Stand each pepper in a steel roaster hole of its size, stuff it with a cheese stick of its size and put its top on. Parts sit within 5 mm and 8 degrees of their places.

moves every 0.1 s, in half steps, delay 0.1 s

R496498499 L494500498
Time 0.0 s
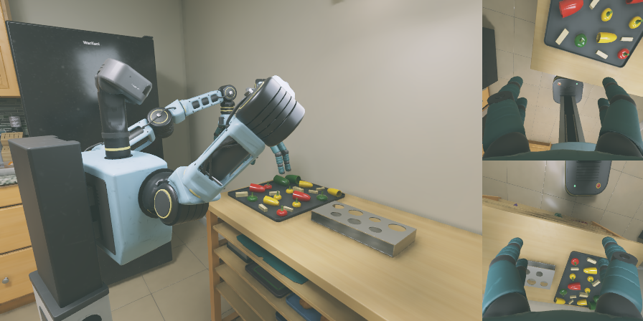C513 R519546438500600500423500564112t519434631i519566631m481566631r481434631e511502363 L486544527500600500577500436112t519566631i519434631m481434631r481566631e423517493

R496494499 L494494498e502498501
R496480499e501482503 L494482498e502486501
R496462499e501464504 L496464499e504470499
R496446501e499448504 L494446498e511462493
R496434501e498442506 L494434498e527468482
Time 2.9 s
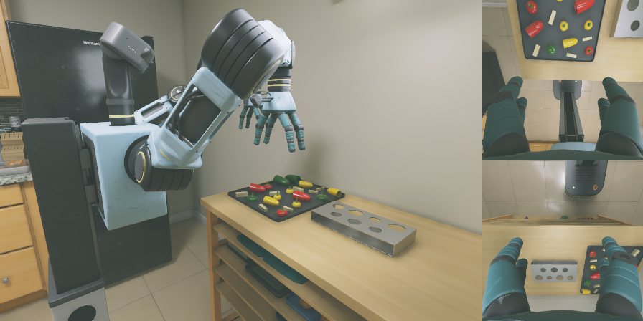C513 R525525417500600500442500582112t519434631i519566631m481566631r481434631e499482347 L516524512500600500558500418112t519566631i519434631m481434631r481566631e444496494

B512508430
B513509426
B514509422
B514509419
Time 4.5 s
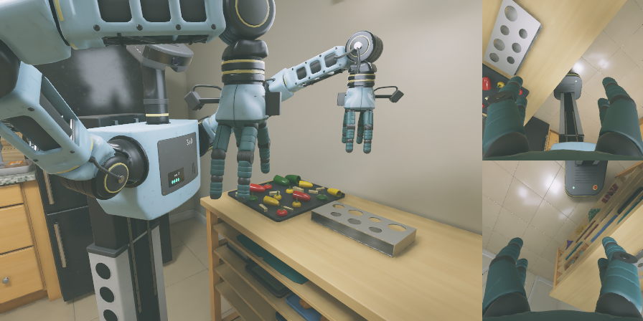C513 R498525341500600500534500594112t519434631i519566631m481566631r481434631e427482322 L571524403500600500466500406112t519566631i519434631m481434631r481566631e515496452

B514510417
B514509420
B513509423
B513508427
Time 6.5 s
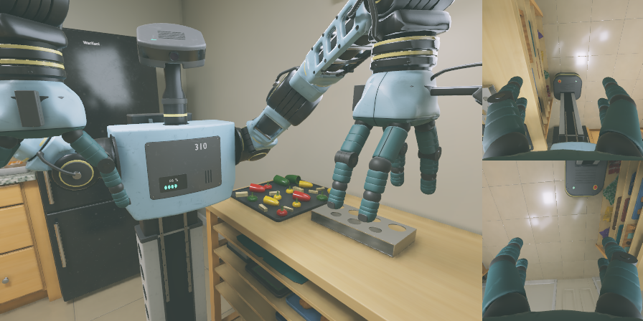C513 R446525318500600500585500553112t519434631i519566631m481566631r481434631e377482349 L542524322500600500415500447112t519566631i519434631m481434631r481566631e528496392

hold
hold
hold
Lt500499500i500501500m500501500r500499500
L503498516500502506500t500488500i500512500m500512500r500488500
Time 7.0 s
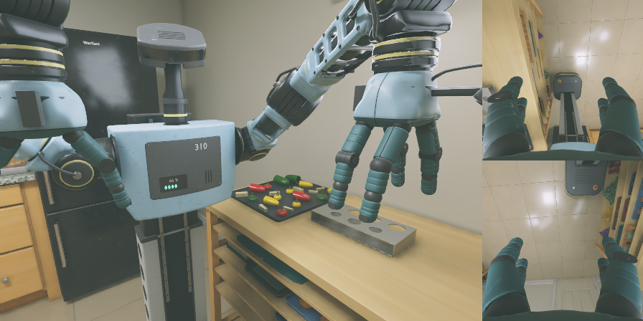C513 R447525318500600500585500553112t519434631i519566631m481566631r481434631e377482349 L542524322500600500415500447112t519566631i519434631m481434631r481566631e528496392

L506494525501506515500
L508484545500514525500t500489500i500511500m500511500r500489500
L507472564496524535500t500489500i500511500m500511500r500489500
L500450585488532540500t500489500i500511500m500511500r500489500
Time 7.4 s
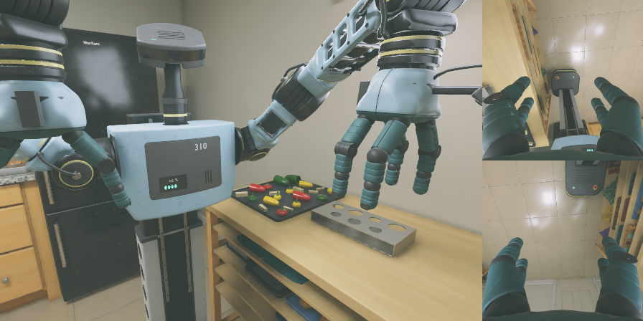C513 R447525318500600500585500553112t519434631i519566631m481566631r481434631e377482349 L542522326491600501413492451091t519553631i519446631m481446631r481554631e533494395

L492430601481540542500t500489500i500511500m500511500r500489500
L487414610474542540500t500489500i500511500m500511500r500489500
L486410614469542536500t500489500i500511500m500511500r500489500
L488410614466538531500t500490500i500511500m500511500r500489500e562488619
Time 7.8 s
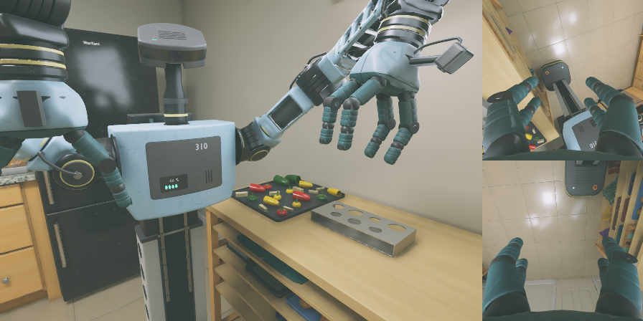C513 R447525318500600500585500553112t519434631i519566631m481566631r481434631e377482349 L541511342468594494409467474065t519540631i519458632m481458632r481542631e548486414

L492414614464536525500t500495500i500504500m500504500r500496500e555498616
L495416617461534520500t500497500i500505500m500505500r500495500e547508614
L500422621460532518500t500496499i500505499m500505499r500495499e546520611
L503428626459528513500t500490498i500514497m500514497r500486497e540530609
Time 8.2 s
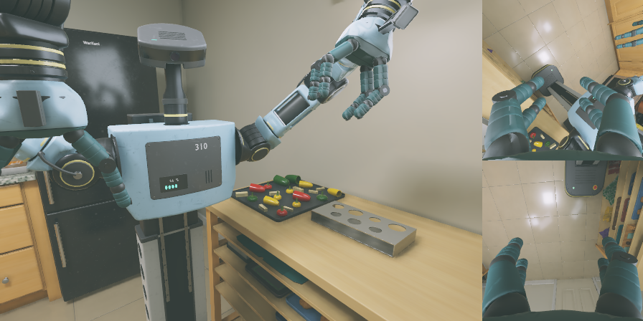C513 R447525318500600500585500553112t519434631i519566631m481566631r481434631e377482349 L539496360453586482412452502050t519532631i519466632m481466632r481534632e559485435

L506434629460526512500t500497499i500505499m500505499r500495499e535538605
L507440632459524509500t500503500i500499500m500499500r500501500e530546602
L507446634459524509500e524552597
L506454635458522506500t500504501
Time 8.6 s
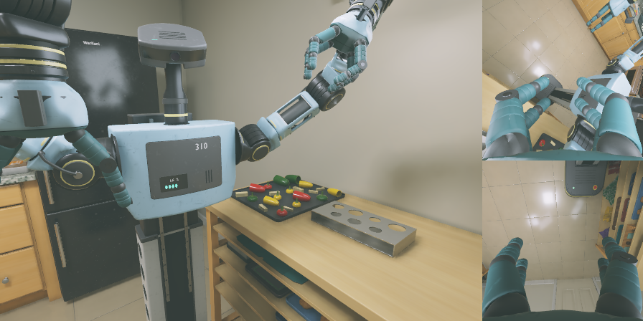C513 R447525318500600500585500553112t519434631i519566631m481566631r481434631e377482349 L540485382444577469417450527041t519529630i519472630m481472630r481528630e565491454

L503460637458522505500
L499466637460520501500e514572568
L494472640460520499500e512572557
L488478640461518495500e508572549
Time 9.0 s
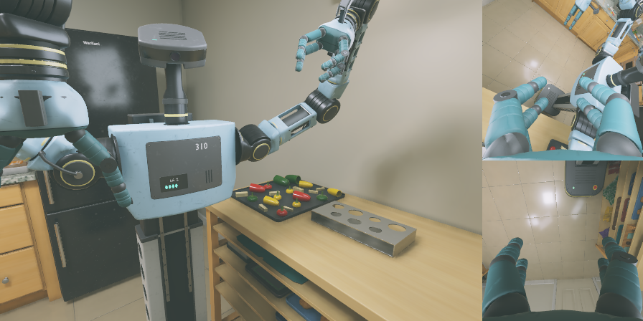C513 R447525319500600500585500553112t519434631i519566631m481566631r481434631e377482349 L540478405438566458423459548046t519532631i519469631m481469631r481531631e568502469

L481482640462518493500
L471488638463520491500
L463492637463522489500
L453496634467524486500
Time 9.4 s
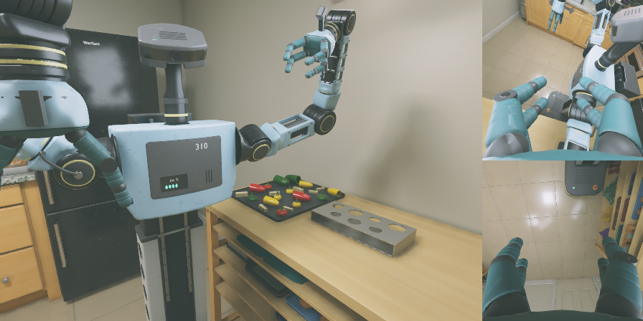C513 R447525319500600500585500553112t519434631i519566631m481566631r481434631e377482348 L537475428436558450427475564047t519532631i519469631m481469631r481531631e569514478

L446500632467524484500
L439506627470526481500
L433514625471526479500
L430520622472528478500
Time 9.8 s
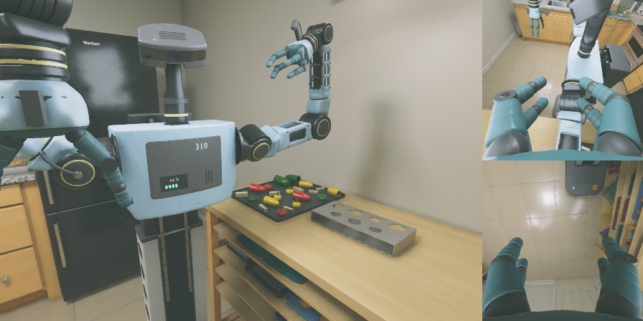C513 R447525319500600500585500553112t519434631i519566631m481566631r481434631e378482348 L528475450434554447435496576047t519532631i519469631m481469631r481531631e567521484

L427526619474530476500
L424532615476532473500
L423540611478534471500
L424548609481534470500
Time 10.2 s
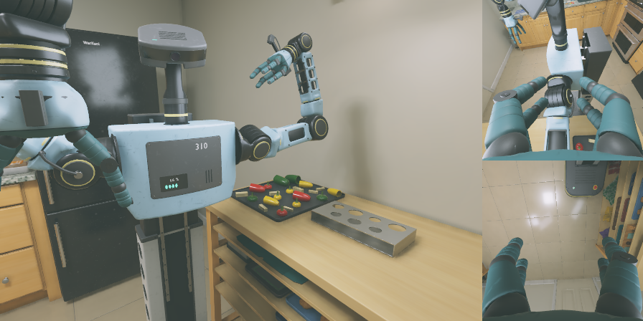C513 R447525319500600500585500553112t519434631i519566631m481566631r481434631e378482348 L516480470434556449450517585047t519532631i519469631m481469631r481531631e566523487

L427556606483536469500
L432566604484536467500
L437574601486536466500
L445582597489536464500e501490503
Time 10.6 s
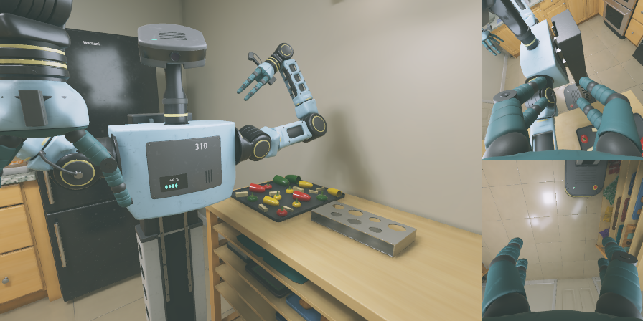C513 R447525319500600500585500553112t519434631i519566631m481566631r481434631e378482348 L504490488436562455472535589047t519532631i519469631m481469631r481531631e565523488

L451588593492536463500e501484496
L458596589492536461500e503478491
L467602584495536460500e507468481
L476608581497534459500e507452473
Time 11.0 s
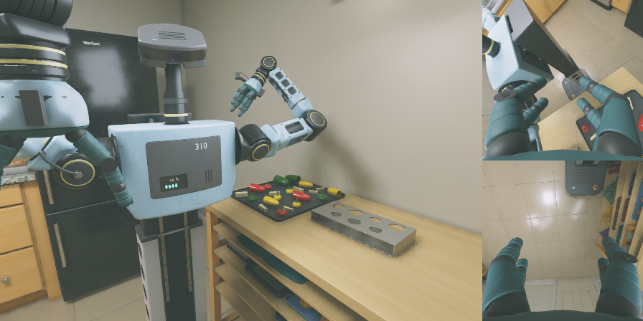C513 R447525319500600500585500553112t519434631i519566631m481566631r481434631e378482348 L496506504443573463498544590047t519532631i519469631m481469631r481531631e565521487

L486612576498532457500e505438468
L497618569501530456500e498428468
L507620564501528456500e492440480
L518622559503526454500
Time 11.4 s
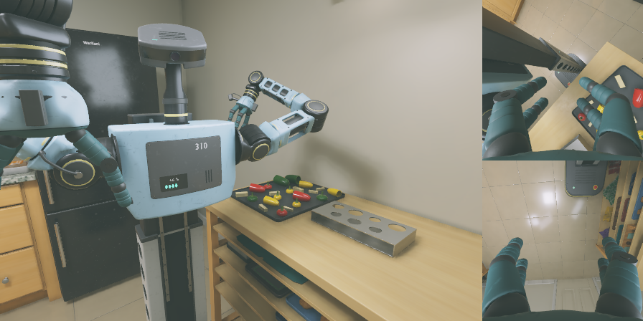C513 R447525319500600500585500553112t519434631i519566631m481566631r481434631e378482348 L494526516457585470525543587047t519532631i519469631m481469631r481531631e566512483

L527624552504524453500
L536624544506520451500
L544622538506518451500e483480513
L553620531507514449500e492514523
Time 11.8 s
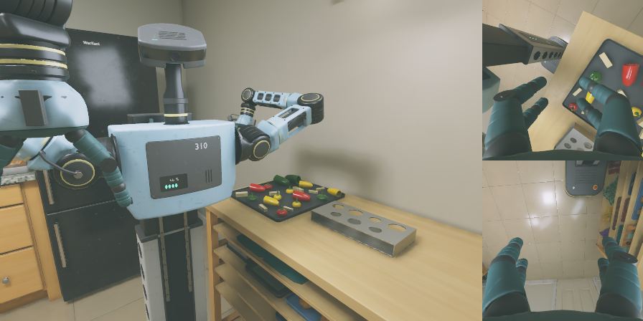C513 R447525319500600500585500553112t519434631i519566631m481566631r481434631e378482348 L499548525478594475546533583047t519532631i519469631m481469631r481531631e563505483

L559618525507510449500e504576537
L564616518508506452500e512600534
L565612514508504454500e510594525
L559600508507502460500e506568513
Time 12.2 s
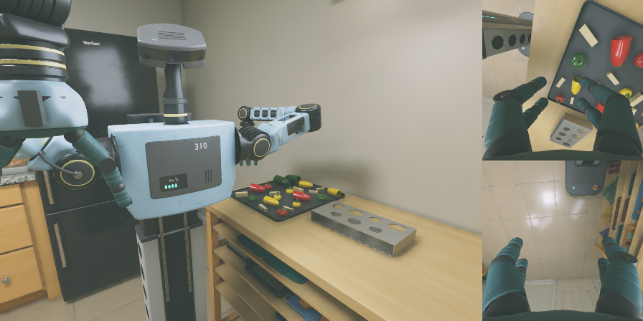C513 R447525319500600500585500553112t519434631i519566631m481566631r481434631e378482348 L510568528504598478557516581047t519532631i519469631m481469631r481531631e563513488

L550588502505500466500e504552508
L538574500505500474500e503536503
L528564499502500482500e501530504
L515554501502500488500e499526504
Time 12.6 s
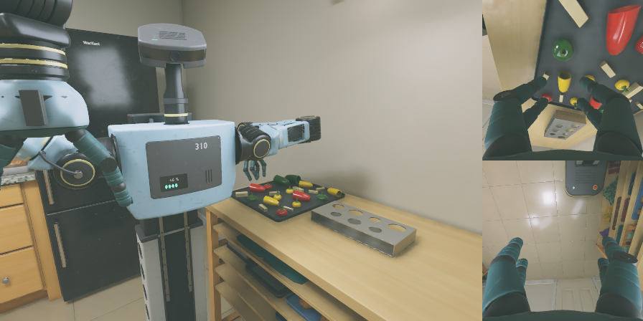C513 R447525319500600500585500553112t519434631i519566631m481566631r481434631e378482348 L519584529522596481559503581047t519532631i519469631m481469631r481531631e564524490

L506542500e501524504
L502528501
hold
hold
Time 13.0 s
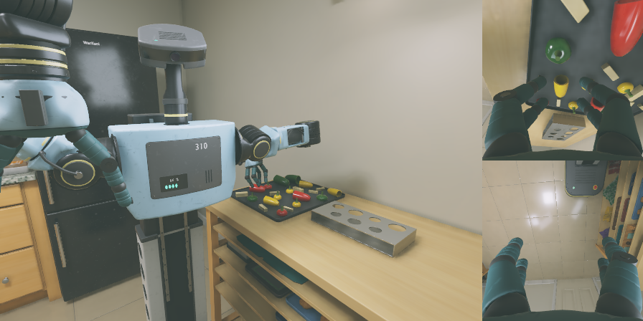C513 R447525319500600500585500553112t519434631i519566631m481566631r481434631e378482348 L520591529526595481559500581047t519532631i519469631m481469631r481531631e563528490

hold
hold
hold
L497498501
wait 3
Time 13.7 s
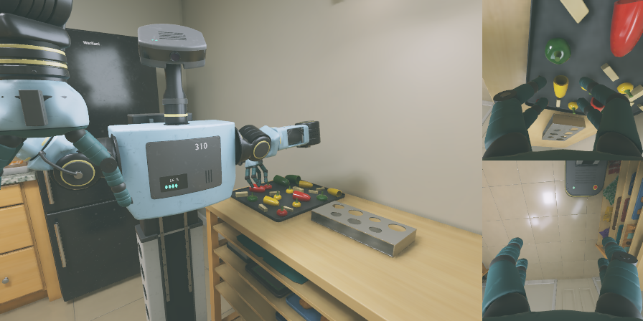C513 R447525319500600500585500553112t519434631i519566631m481566631r481434631e378482348 L520591529526595481559500581047t519532631i519469631m481469631r481531631e563528491

L502506494
L511516487500502500500
L521530477500504500500e510464482
L528542474500508500500e511466481
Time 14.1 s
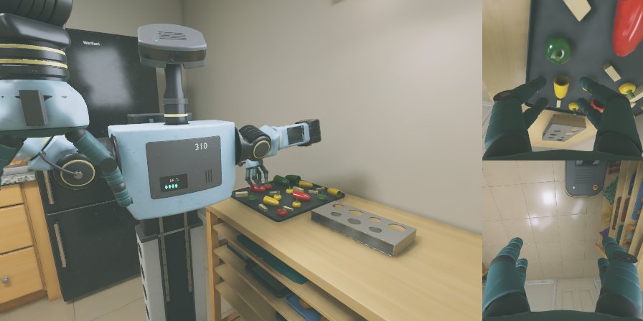C513 R447525319500600500585500553112t519434631i519566631m481566631r481434631e378482348 L521592528526595481560500580047t519532631i519469631m481469631r481531631e564527490

L526552475499508502500e510482482
L520556484500508500500e508500490
L510556491e502520501
L503550497500502500500e501526504
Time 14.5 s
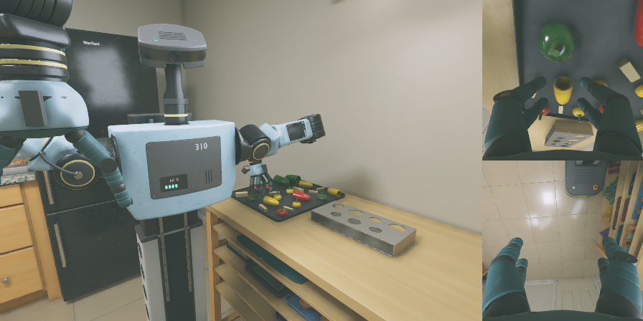C513 R447525319500600500585500553112t519434631i519566631m481566631r481434631e378482349 L526601524525595480563500578047t519532631i519469631m481469631r481531631e565523487

L498542499
L498530499
L498516499
hold
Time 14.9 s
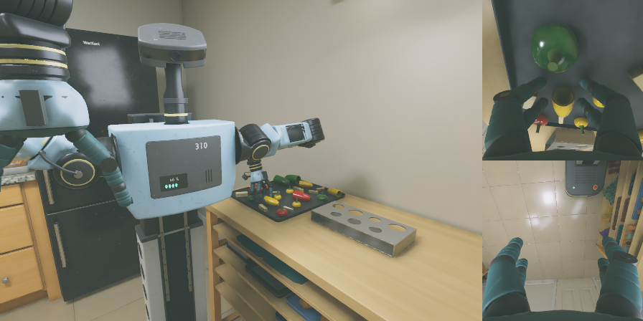C513 R447525319500600500585500553112t519434631i519566631m481566631r481434631e378482348 L526608524524595479563501577047t519532631i519469631m481469631r481531631e565527488

hold
Lt500495500i500505500m500505500r500496500
hold
Lt500495500r500495500
Lt500495500i500505500m500505500r500496500
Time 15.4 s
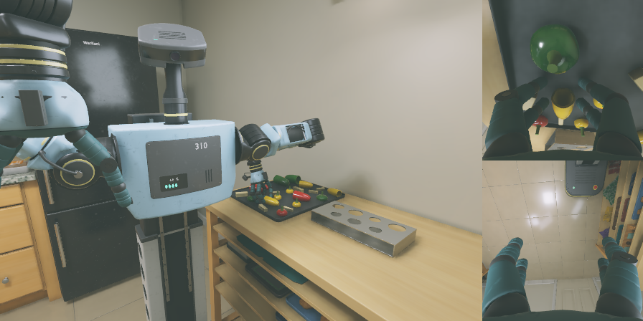C513 R447525319500600500585500553112t519434631i519566631m481566631r481434631e378482348 L526608524524595480563500577041t519529631i519472631m481472631r481529631e565527488

Lt500495500i500504500m500504500r500496500
Lt500496500i500504500m500504500r500496500
Lt500499500i500501500m500502500r500498500
Lt500497499i500505499m500506499r500494499
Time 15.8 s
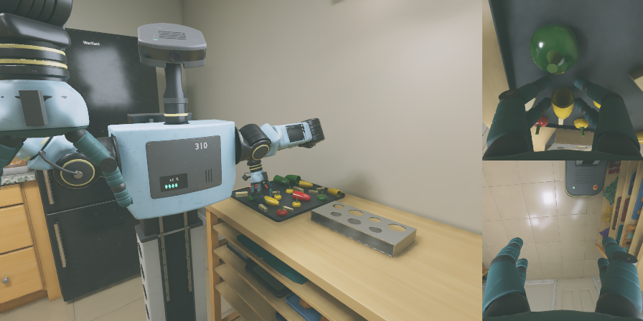C513 R447525319500600500585500553112t519434631i519566631m481566631r481434631e378482348 L526608524524595480563500577030t519523631i519477631m481475631r481525631e565527488

hold
Lt500495499i500506499m500508499r500492499
Lt500497499m500507498r500493498
hold
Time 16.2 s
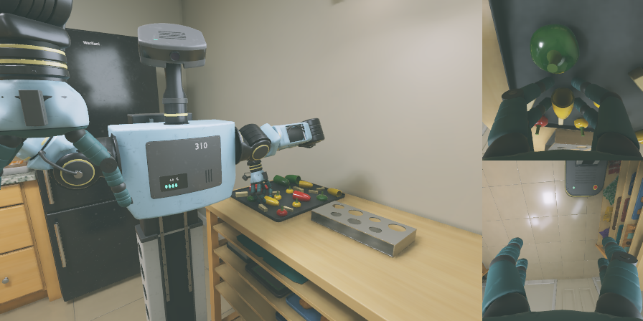C513 R447525319500600500585500553112t519434631i519566631m481566631r481434631e378482348 L526608524524595480563500577022t519519630i519481630m481476631r481524631e565527488

Lt500503501i500496501m500502500r500497500
hold
Lm500503500r500496500
L498488499r500495500
L500474500m500504499r500494499
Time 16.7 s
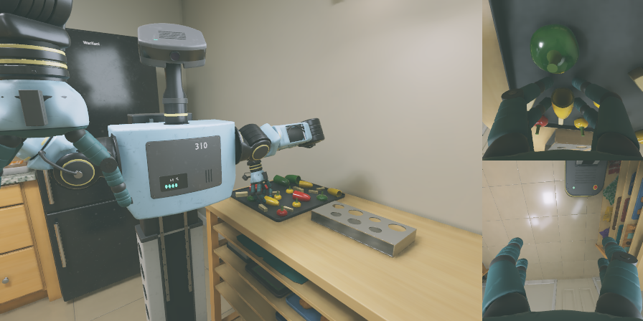C513 R447525319500600500585500553112t519434631i519566631m481566631r481434631e378482348 L526608524524595480563500577026t519521631i519479631m481476631r481525631e565527488

L503450497503500503500m500505499
L512430489506500506500r500494499
L533416473513498517500m500506499
L556414454521498526500r500493499
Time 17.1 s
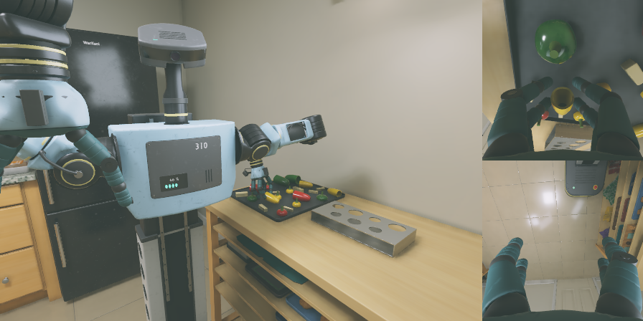C513 R447525319500600500585500553112t519434631i519566631m481566631r481434631e378482348 L527601523523596481563500577027t519521631i519478631m481476632r481524632e566522485

L579422436527498537500m500507499r500493498
L595436423533500545500
L603450415535500550500m500508498r500493498
L609462413537500551500r500493498e478514251
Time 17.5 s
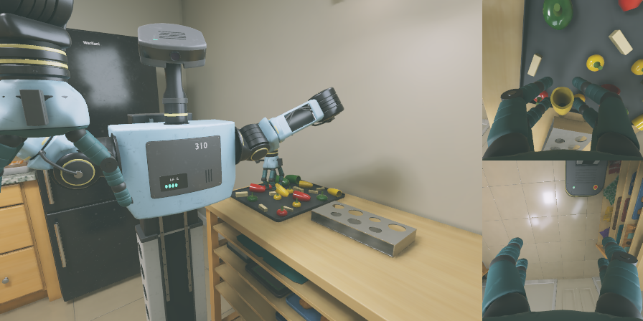C513 R447525319500600500585500553112t519434631i519566631m481566631r481434631e378482348 L538588515505600496562500578027t519521631i519478631m481476632r481523632e570500458

L609468413538500549500m500509498r500492498
L609474413538498549500
L609476413538498549500m500509497
L609478413538498549500m500510497r500491497
